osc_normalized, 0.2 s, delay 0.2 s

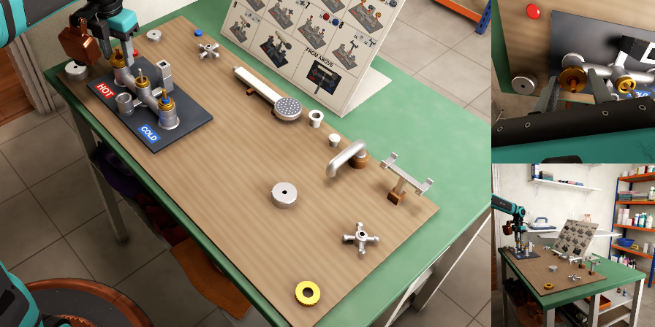R 513 359 90, 0 0 -100, 45 -90 0, 47. Camera 198 -506 790, 39 49 -78, 79 -61 1

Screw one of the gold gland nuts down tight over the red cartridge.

[0.002, -0.001, 0.001, -0.001, 0.000, -0.456, 0.44]
